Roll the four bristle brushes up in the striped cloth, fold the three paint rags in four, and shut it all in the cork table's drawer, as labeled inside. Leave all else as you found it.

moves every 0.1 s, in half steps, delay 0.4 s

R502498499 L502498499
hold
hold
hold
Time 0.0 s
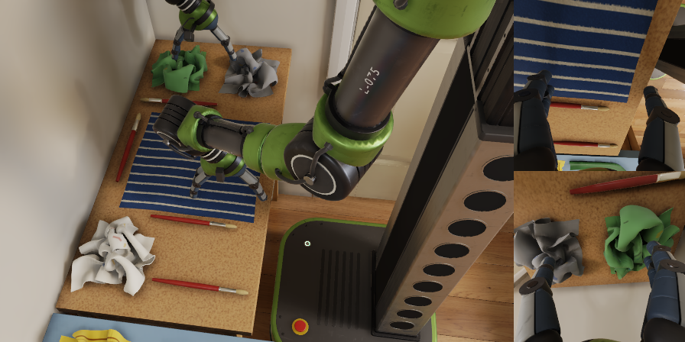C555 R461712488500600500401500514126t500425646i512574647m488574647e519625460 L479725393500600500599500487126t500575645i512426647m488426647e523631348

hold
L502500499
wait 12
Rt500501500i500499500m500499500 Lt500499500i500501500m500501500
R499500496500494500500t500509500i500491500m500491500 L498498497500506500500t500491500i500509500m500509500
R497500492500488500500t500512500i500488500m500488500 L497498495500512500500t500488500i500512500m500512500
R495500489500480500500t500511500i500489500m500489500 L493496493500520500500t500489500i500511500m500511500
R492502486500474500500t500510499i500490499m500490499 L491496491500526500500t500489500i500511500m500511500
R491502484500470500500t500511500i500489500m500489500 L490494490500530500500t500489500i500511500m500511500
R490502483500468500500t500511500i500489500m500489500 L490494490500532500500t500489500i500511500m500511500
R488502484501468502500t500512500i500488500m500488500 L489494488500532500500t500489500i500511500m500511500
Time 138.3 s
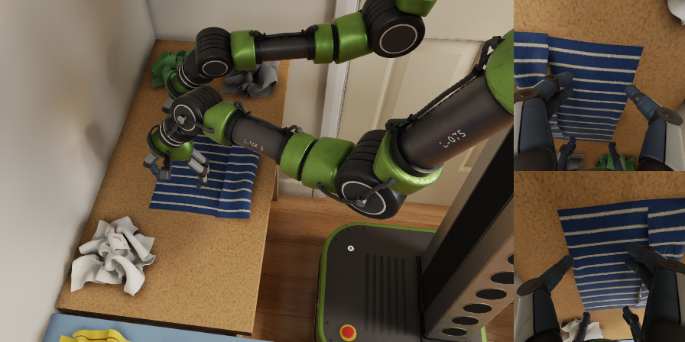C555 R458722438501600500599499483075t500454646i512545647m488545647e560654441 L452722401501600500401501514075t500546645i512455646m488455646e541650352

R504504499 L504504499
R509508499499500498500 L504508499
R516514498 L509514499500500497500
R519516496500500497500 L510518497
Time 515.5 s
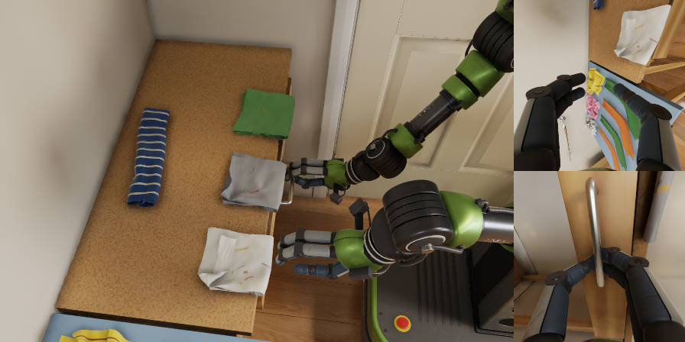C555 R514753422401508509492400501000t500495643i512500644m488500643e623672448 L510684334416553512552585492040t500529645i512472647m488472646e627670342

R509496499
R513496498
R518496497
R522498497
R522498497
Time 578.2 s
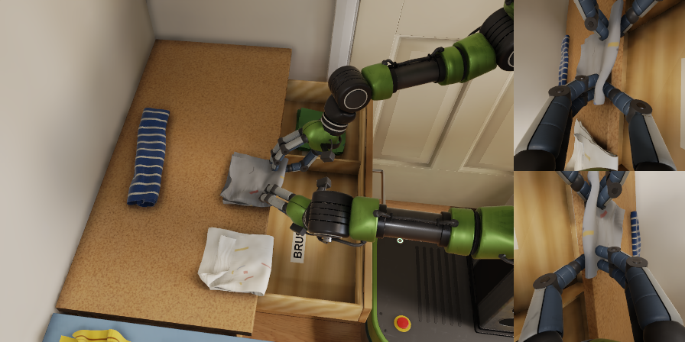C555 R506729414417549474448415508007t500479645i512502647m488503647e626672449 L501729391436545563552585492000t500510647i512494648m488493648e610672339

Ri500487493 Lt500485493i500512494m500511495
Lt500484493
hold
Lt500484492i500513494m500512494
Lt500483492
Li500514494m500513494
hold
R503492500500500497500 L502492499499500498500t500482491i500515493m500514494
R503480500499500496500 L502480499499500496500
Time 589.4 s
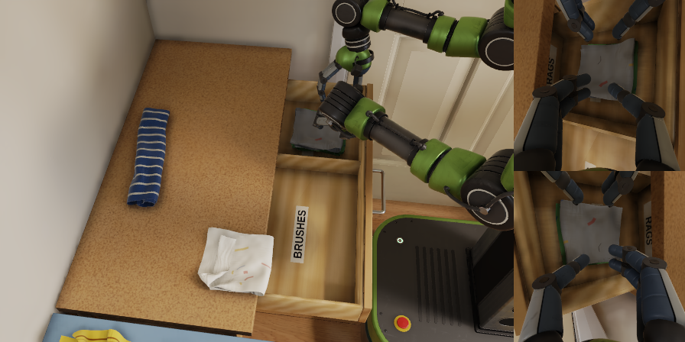C555 R542737472456584468410457513027t500477645i512521647m488521647e625672449 L539736449472577557590542487024t500521645i512480647m488480647e595669356

hold
R499494498
hold
hold
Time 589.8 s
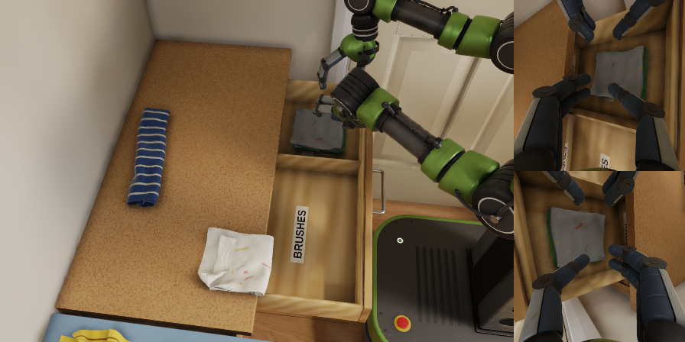C555 R541726472445578470417446512027t500477645i512521647m488521647e630672446 L538726449462571559583554488024t500521645i512480647m488480647e599670353

R496498481t500495501i500505500m500506500 L496498481500500503500t500505500i500495500m500495500
R492496461500500503500t500487501i500513500m500514500 L492496461498500504500t500514500i500487500m500486500
R483494431500498507500t500487500i500513500 L483496431497498507500t500514500i500486500m500485500
R478492410500498510500 L478494410499498508500m500489500
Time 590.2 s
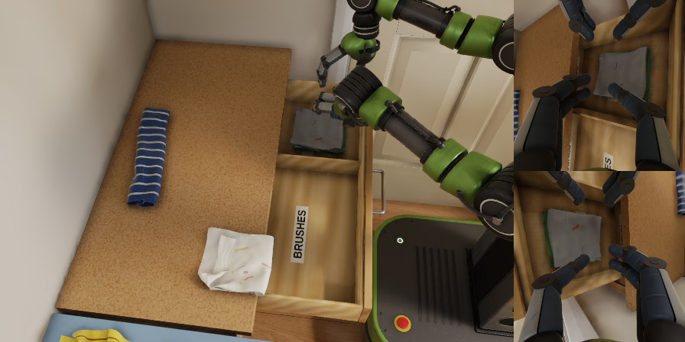C555 R540725472444577470418444512027t500477645i512521647m488521647e631672445 L537725450461571559583555489024t500521645i512480647m488480647e600671352

R475492395498498511500 L475492395498496511500
R473492389498498511500 L475492388498496511500
R473492389498498511500 L473492386498496511500t500501500
R475490388496496512500 L472492388498496511500
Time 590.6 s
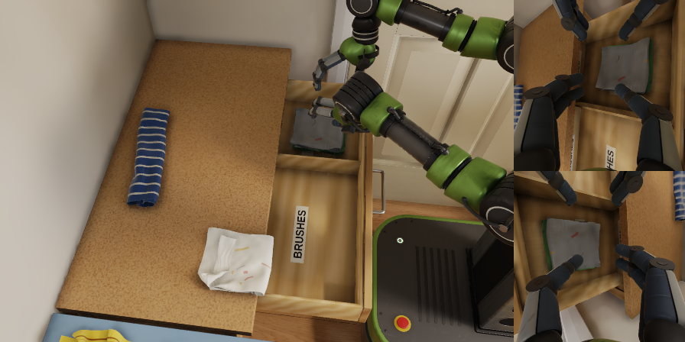C555 R538725466442576470419443511050t500466646i512532647m488532647e632672445 L535725443459570558581557488048t500533645i512468647m488468647e601671349

R473490389496496512500 L473492389496496512500
R473492389495496511500 L473492389496496512500
R472492388497496510500 L473492389496496512500
R473492389498498511500 L473492389495496511500
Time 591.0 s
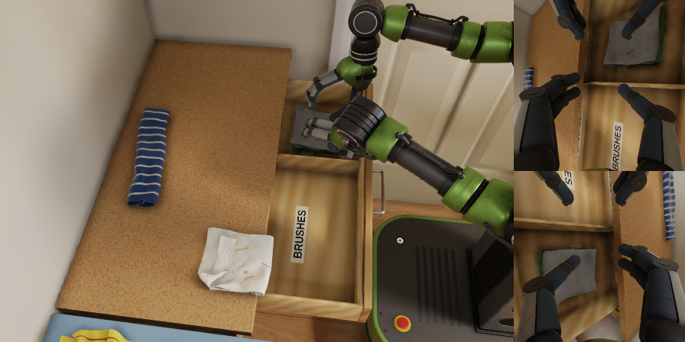C555 R534724448438572469422438511054t500464645i512535647m488535647e637671445 L531723425454568557578562489054t500536645i512465647m488465647e608672341

R475494388498496511500 L473496389495496511500
R475498388496496512500 L473498389497496510500
R475502388497496510500 L475504388497496510500
R475508388497496510500 L475506388497494510500
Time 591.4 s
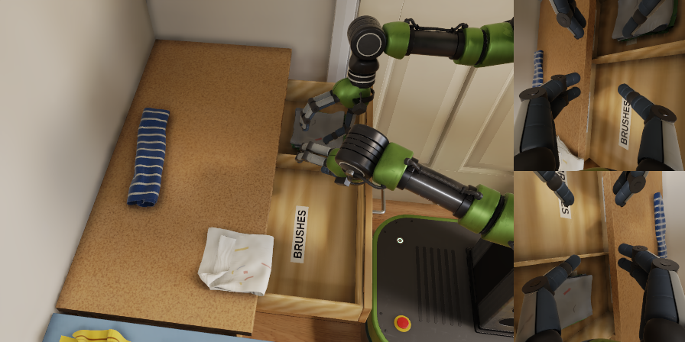C555 R529723430435568466426434510054t500464645i512535647m488535647e638671448 L526722407449566555574566490054t500536645i512465647m488465647e616672336

R475510388497496510500 L475510388497494510500
R475510388497496510500 L475510388497494510500
R475510388497496510500 L476512390497494510500
R476510390497496510500 L476512390495494511500
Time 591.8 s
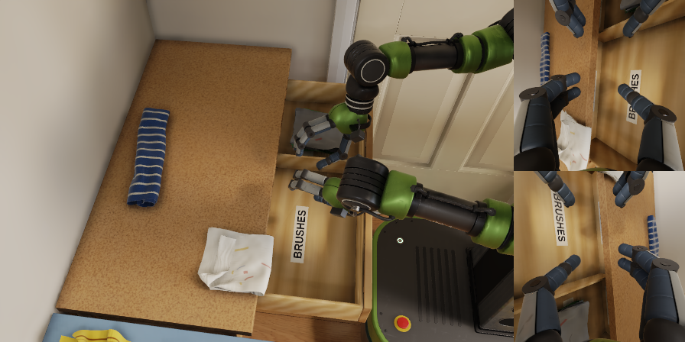C555 R523723410431563465430429510054t500464645i512535647m488535647e634672451 L521722387444563553570571490054t500536645i512465647m488465647e623671336

R476510390497496510500 L476512390495494511500
R474512391497496510500 L475512388495494511500
R472516392497496510500 L473516389497496510500
R470520396497496507500 L472520395497496507500
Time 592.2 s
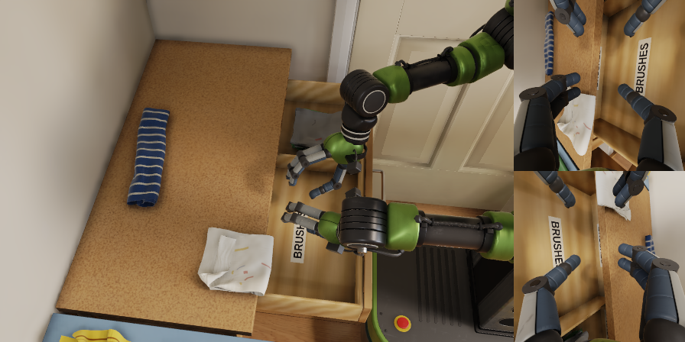C555 R519724394429559463433426509054t500464645i512535647m488535647e628672450 L516724371440561551567574491054t500536645i512465647m488465647e624671338

R472522412499496506500 L472522412497498507500
R477520433501498504500 L475520434
R485514459 L484514460
hold
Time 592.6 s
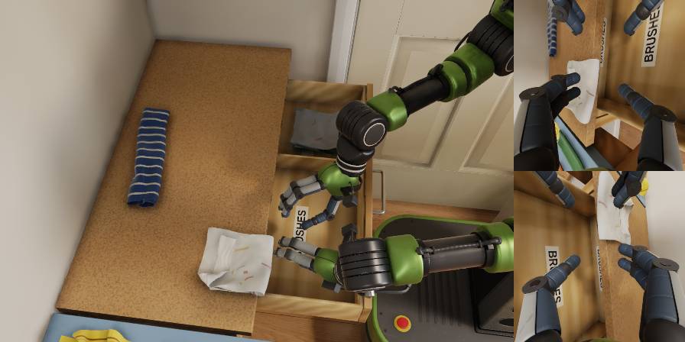C555 R515727376426555461437423509054t500464645i512535647m488535647e619672445 L512726353435559548563577491054t500536645i512465647m488465647e622671341

hold
hold
hold
hold
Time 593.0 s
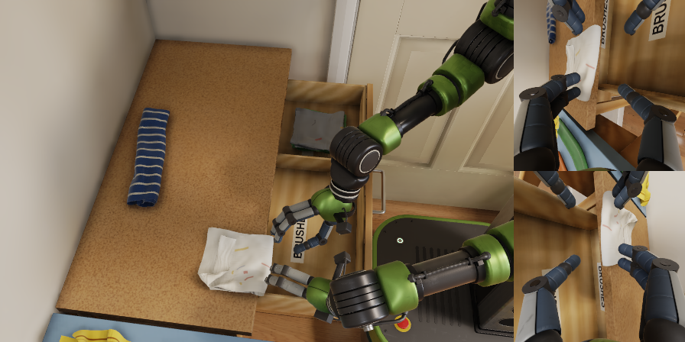C555 R511730365426554460439421508054t500464645i512535647m488535647e611670439 L508730342433557548561578491054t500536645i512465647m488465647e617672341

hold
L501498502
R502500503
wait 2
R501498502 L501498502
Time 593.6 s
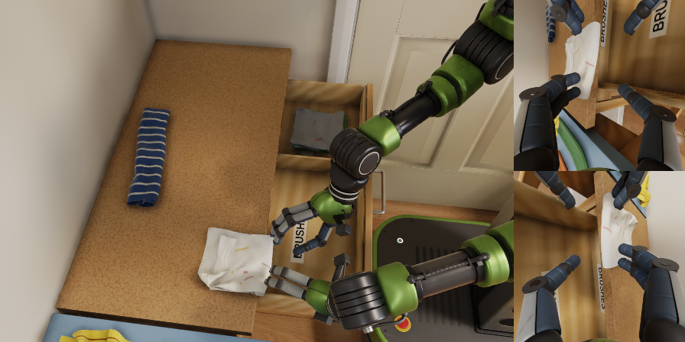C555 R510730365426554460439421508054t500464645i512535647m488535647e610670438 L508730342433558547561578491054t500536645i512465647m488465647e616672341

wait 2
R489498498501500504500 L490500503501500504500
R476500497501500509500 L475500503501500509500
R461500501502500513500 L462500505502500513500
R453498504500500514500 L455498505503500515500
R452498505500500514500 L453498506502500513500
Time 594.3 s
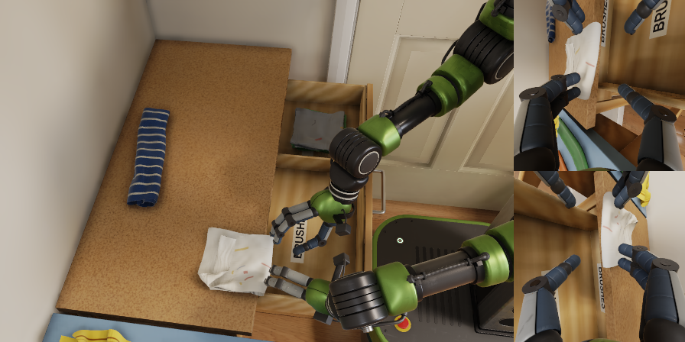C555 R510730365426554460439421508054t500464645i512535647m488535647e610670438 L508730342433558547561578491054t500536645i512465647m488465647e616672341

R456498507 L456498507501500512500
R461496508 L463498507
R469496508 L470498506
R481498504501500502500 L479496505
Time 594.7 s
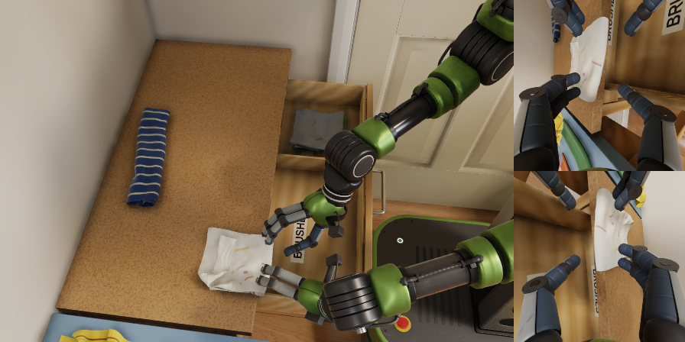C555 R504730365422549460444417508054t500464645i512535647m488535647e607669436 L501730343430552548556583492054t500536645i512465647m488465647e612672340

hold
hold
hold
hold
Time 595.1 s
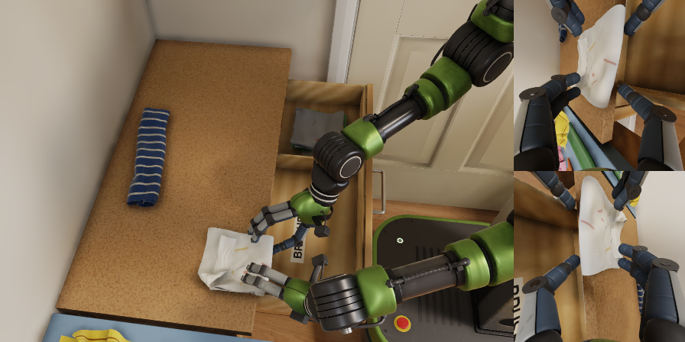C555 R498730366421546460447416508054t500464645i512535647m488535647e603668434 L495730344428549548553585492054t500536645i512465647m488465647e608672339

R504498502t500505500i500495500m500494500 L504498499t500495500i500505500m500505500
R506496501 L507496500
R508496501t500505500i500495500 Lt500495500i500505500m500505500
R510494500t500505500i500495500m500494500 L508494501t500495500i500505500m500505500
R507492500t500505500i500495500m500494500 L507492500t500495500i500505500m500505500
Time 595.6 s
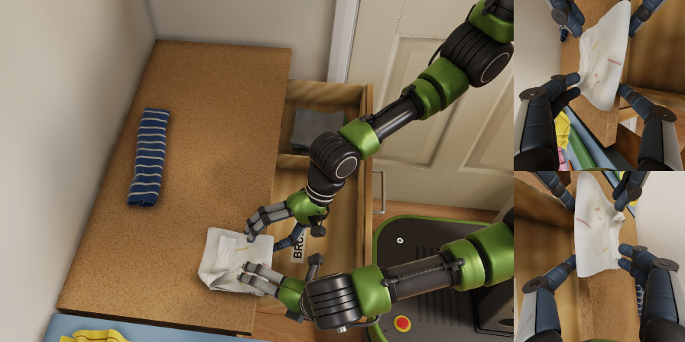C555 R497730366420546461447415507054t500464645i512535647m488535647e603668434 L494730344428549548553585492054t500536645i512465647m488465647e608672339

R507490500t500505500i500494500m500494500 L507490500t500495500i500505500m500505500
R504490499t500505500i500494500m500494500 L506490501t500495500i500505500m500505500
R503490500t500505500i500494500m500494500 L504490502t500495500i500505500m500505500
R500490500t500505500i500494500m500494500 L501490502t500495500i500505500m500505500
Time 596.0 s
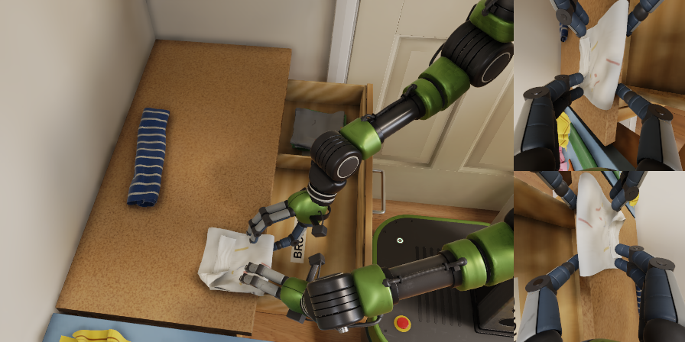C555 R498729366420546461447415507041t500470645i512529647m488528647e604668435 L495729344428549548553585492042t500530645i512471647m488471647e609672339

R498492501t500505500i500494500m500494500 L498492501t500495500i500505500m500505500
R497494502t500505500i500494500m500494500 L497494502t500495500i500505500m500505500
R492494503t500500499i500494500m500494500 L494496502t500499500i500505500m500505500
R490494503t500500499i500494500m500493500 L492498503t500500499i500505500m500505500
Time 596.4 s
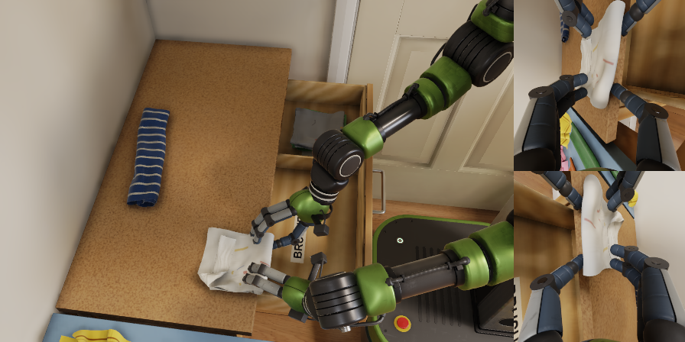C555 R498728366420546461447415507030t500475645i512523647m488522647e604669435 L495728344428549548553585492031t500524645i512476647m488476647e609672339

R490498503i500494500m500493500 Li500505500m500505500
R492502503t500501500i500494500m500493499 L494502502t500499500i500505500m500506500
R494504502t500500501i500494499m500493499 L496504501t500501500i500505500m500506500
R497506502i500494499m500494499 L498506501i500505500m500506500
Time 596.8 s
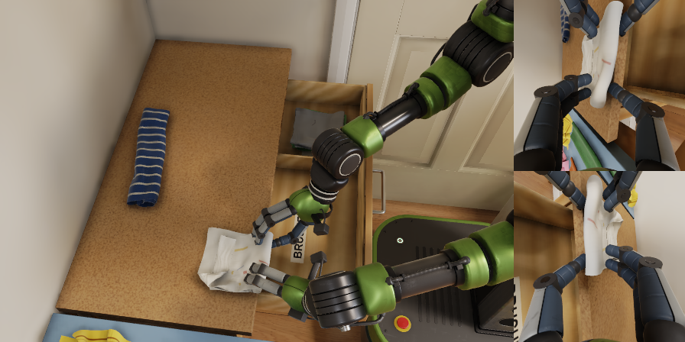C555 R498728366421547461447416507022t500477646i512516647m488515647e604669435 L495727344428550548553584492023t500522646i512482647m488482647e609672339

R497508502t500499500i500494500m500495500 L498508501i500505500m500506500
R497510502t500499500m500495500 L500508500i500505500m500506500
R498508501i500495500 Li500505500m500506500
R498506501t500501500i500499499m500499499 Li500506500m500506500
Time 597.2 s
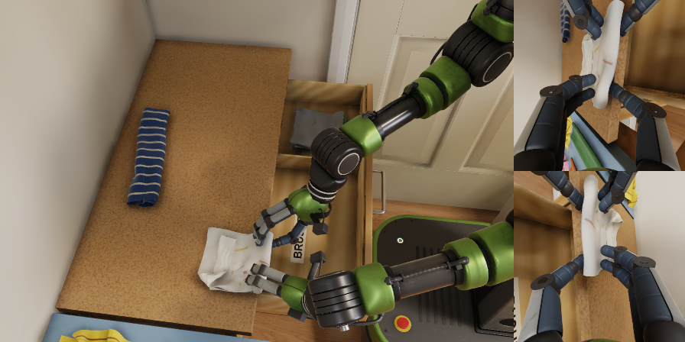C555 R498728366421547460447416507016t500476645i512509647m488507647e603668435 L495727344428550548553584492017t500522645i512487647m488488647e608672339

Rt500505499i500496498m500497498 Li500506500m500505500
Rm500497498 L501500502i500506500
Rt500505499 Lt500495499i500504498m500505498
Lt500494499i500503498
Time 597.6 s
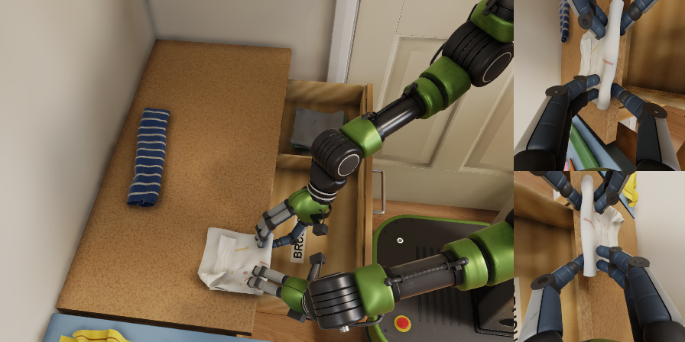C555 R498729366421546460447416507009t500476645i512503647m488501647e603668435 L495729344428550548553585492011t500523645i512494647m488495647e608672339

Lt500494499i500502498m500504498
hold
hold
Lt500495499m500502499
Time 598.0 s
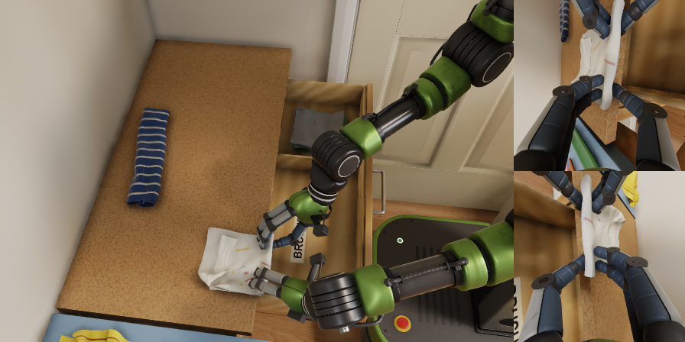C555 R498729366421547460447416507005t500478644i512501645m488499645e603668435 L495729344428550548553585492006t500523645i512499647m488499647e608672339

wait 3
Li500501500
hold
R498498501 L501496502
R501496502 L503496500
R504494502 L506494501
R506492501 L507492500
R506492501 L507492500i500502499
R503492500 L506492501t500496499
R503494500i500499500m500498500 Lt500495499i500503499m500503499
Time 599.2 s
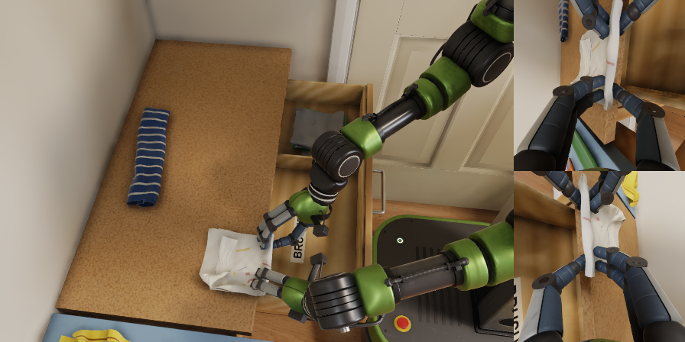C555 R498729366421547461447416507004t500479644i512500645m488499645e604668435 L495729344428550548553584492002t500520645i512501645m488502646e609672339

R503494500t500503499 L503494500t500494498m500504498
Rt500502500 Lt500493498i500504498
Rt500503499i500498499m500497499 Lt500493497i500505497m500505497
Rt500504499i500497499 Lt500492497i500506497m500506497
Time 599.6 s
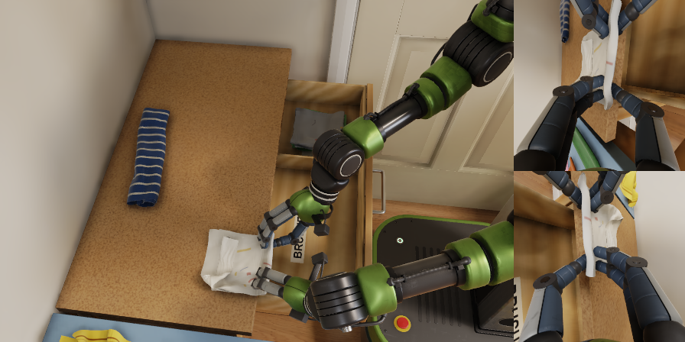C555 R498728366420546461447415507002t500480644i512500645m488499645e604669435 L496728343428549548553585492001t500519645i512500646m488502646e610672339

Rt500505498i500496498m500496498
Rt500506498i500496498m500495498
Rt500507498i500495498
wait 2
Rm500494497
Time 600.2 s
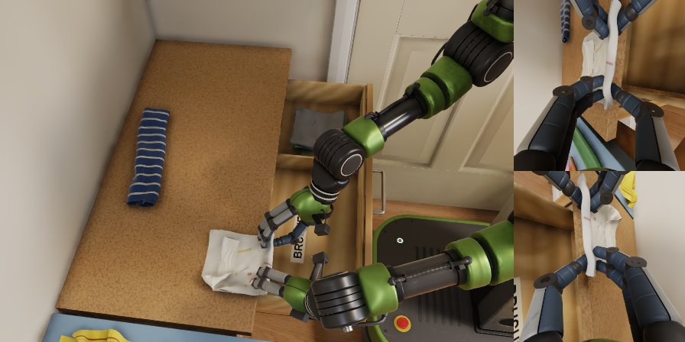C555 R499728366420546461447415507000t500481644i512499645m488498646e604669435 L496727343428549548553585492000t500518645i512501645m488502646e610672339

Rt500507498
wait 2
R500488503499500498500 L501488502499500498500
R500476503499500496500 L498476501499500496500
R495460503498500494500 L494460502500500493500
R495446503499500491500 L492446503499500491500
R493438505499500488500 L493438505499500488500
R496434505498500487500 L496434505498500487500
R502434506497500490500 L501432504499500488500
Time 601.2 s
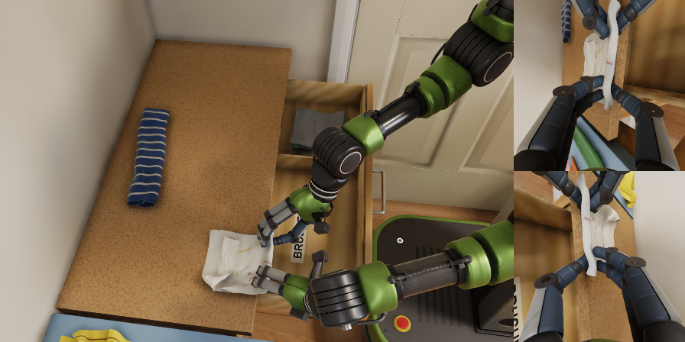C555 R498726366421547461446416508000t500481644i512499645m488498646e604669435 L496725343428550548554584492000t500518645i512501645m488502646e610672339

R507434507497500490500 L505434507497500490500t500490497i500507497m500507497
R511434509499500491500 L511436509499500491500t500488496i500509496m500509496
R516436513499500491500 L516436513499500491500t500486495i500510495m500510495
R522442521500500493500 L521442519500500493500t500484493i500512494m500512494
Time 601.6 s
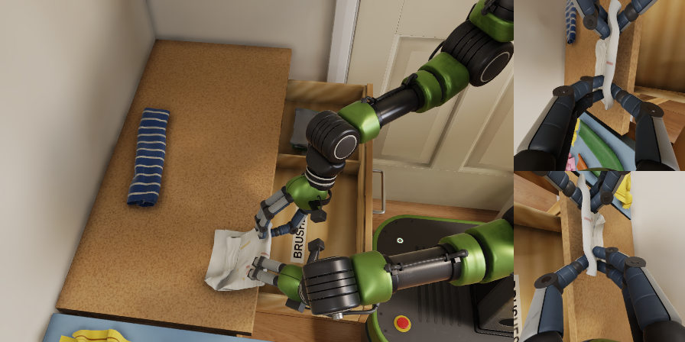C555 R497716366424552460441420508000t500481644i512499645m488498646e603668435 L495716344432555548559580492000t500518645i512501645m488502646e607672339

R528450529500500493500 L527448528498500494500t500482492i500513493m500513493
R534462537500500493500 L533462536499502496500t500481491i500514492m500514492
R537472542 L537474542499502496500
R541484547499502496500 L541484547501502494500
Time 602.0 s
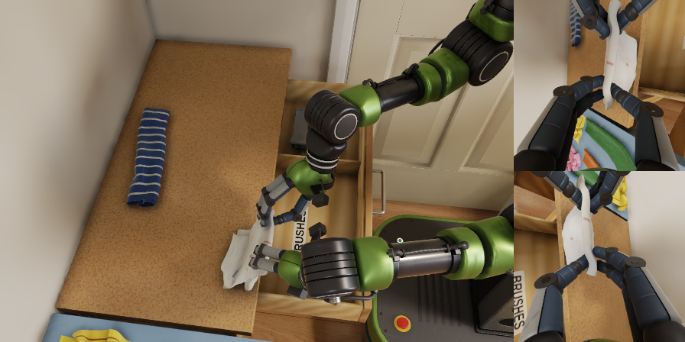C555 R499706367427555460437423509000t500481644i512499645m488498646e603668435 L496706345435559547563577491000t500518645i512501646m488502646e605672338

R542490549500502497500 L542490549
R541494552 L543494550
R540496553500500497500 L541496552500502497500
R538498554 L538498554
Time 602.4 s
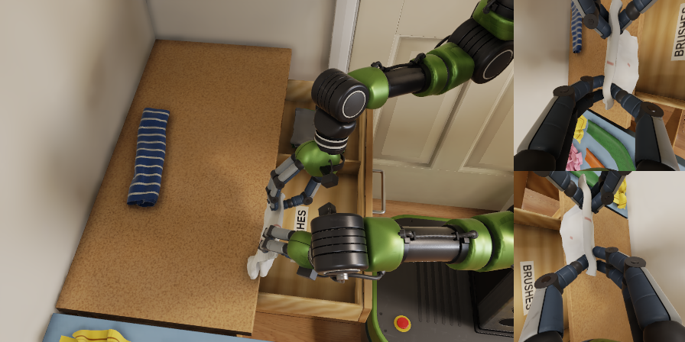C555 R504700373429558460434425509000t500481644i512499645m488498646e606669438 L501700351437562547566575491000t500518644i512501645m488503646e608672339

R535500556500502497500 L535500556502502499500
R532502558 L532502558502502499500
R527502559 L527504559
R526504560 L526506560502502499500
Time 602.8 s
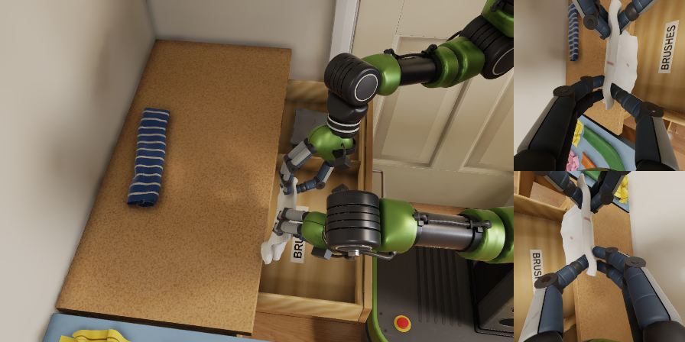C555 R511700381430559460433426509000t500481644i512499645m488498646e613671442 L508699359438563547567573491000t500518644i512501645m488503646e613672340

R524506561502500499500 L524506561
R524506561 L524506561502502499500
R524506561 L523506560
R523506560502502499500 L523506560
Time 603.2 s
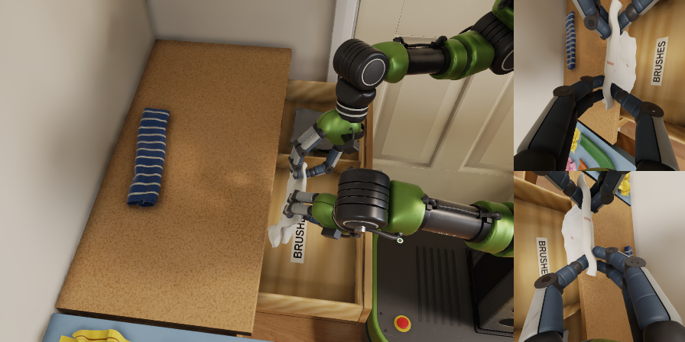C555 R516700392430560461432427510000t500481644i512499645m488498646e621672447 L513700370439563548568573490000t500518644i512501645m488503646e619672339

R523506560 L523508560
R523506560 L524508561502502499500
R523506560 L523508560
R520506552 L521506551
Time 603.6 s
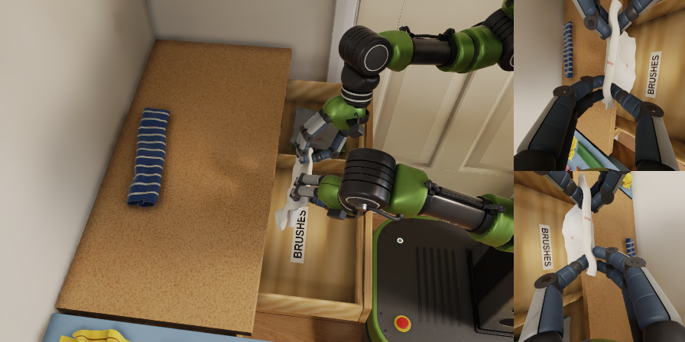C555 R519701400431560461432428509000t500481644i512499645m488498646e626672449 L516701378440563549568572490000t500518644i512501645m488503646e620671338

R516504540 L516504540
R510502525 L510502525
hold
R503500505 Lt500483493i500512494m500512493
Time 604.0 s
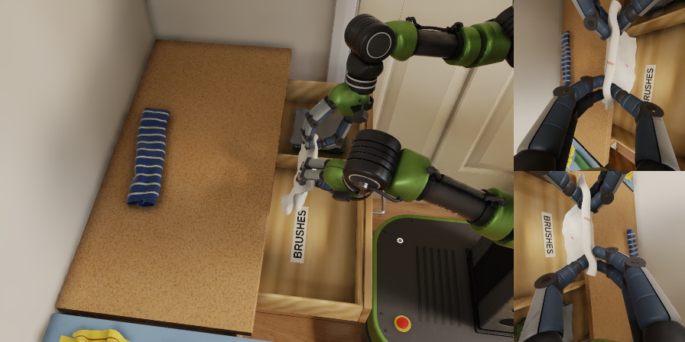C555 R523703411431561462431428510000t500481644i512499645m488498646e633672450 L520702389440563549569572490000t500518644i512501645m488503646e621671336

L503500500t500490496i500507496m500507496
Lt500492498i500505498m500505498
hold
hold
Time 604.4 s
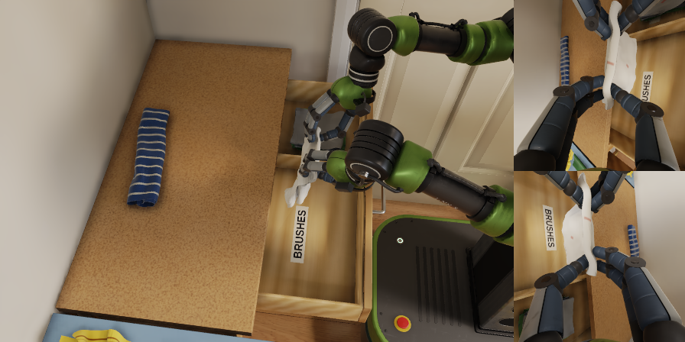C555 R524703414430561462431428510000t500481644i512499645m488498646e634672450 L521703392440563549569572490000t500518644i512501645m488503646e620671335

Lt500492497
L503500498i500506497
hold
hold
hold
